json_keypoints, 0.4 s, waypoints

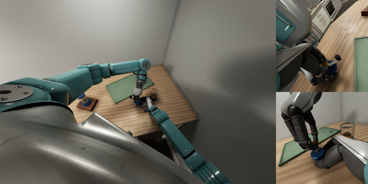R 389 204 17, -14 80 -58, 98 17 0, 21, tips 15 21 124, 14 69 125, 6 45 63. L 387 209 77, 0 -1 -100, 95 32 0, 15, tips 15 -30 124, 24 -59 125, 6 -60 124. Base. Head 30 54. Camera 98 37 605, 51 30 -81, 51 -86 0
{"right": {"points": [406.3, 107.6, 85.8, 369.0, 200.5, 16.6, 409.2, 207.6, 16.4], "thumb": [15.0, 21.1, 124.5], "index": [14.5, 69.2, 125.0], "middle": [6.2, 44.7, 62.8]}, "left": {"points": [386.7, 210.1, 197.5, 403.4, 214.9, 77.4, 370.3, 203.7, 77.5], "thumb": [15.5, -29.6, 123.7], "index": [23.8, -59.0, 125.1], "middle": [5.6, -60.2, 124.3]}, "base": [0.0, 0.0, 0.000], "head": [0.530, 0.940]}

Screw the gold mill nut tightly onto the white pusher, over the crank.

{"right": {"points": [405.8, 107.9, 85.3, 375.9, 202.2, 16.1, 401.1, 206.6, 16.0], "thumb": [15.7, 45.1, 118.3], "index": [18.1, 45.8, 117.5], "middle": [6.2, 44.8, 62.8]}, "left": {"points": [388.1, 209.4, 197.2, 407.0, 213.1, 77.2, 368.6, 205.8, 77.3], "thumb": [15.6, -27.0, 123.9], "index": [24.1, -61.7, 125.2], "middle": [5.7, -62.7, 124.5]}, "head": [0.528, 0.940]}
